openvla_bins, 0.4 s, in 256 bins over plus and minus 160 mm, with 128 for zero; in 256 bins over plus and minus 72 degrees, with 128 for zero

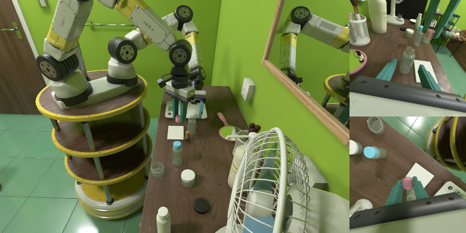R 18 3 781, -1 83 56, -72 -40 57, 29. L 83 2 898, -14 86 -49, -99 -9 12, 60. Camera 573, 1 -83 -56

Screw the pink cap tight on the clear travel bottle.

142 112 133 128 70 88 41 128 128 128 128 128 128 138
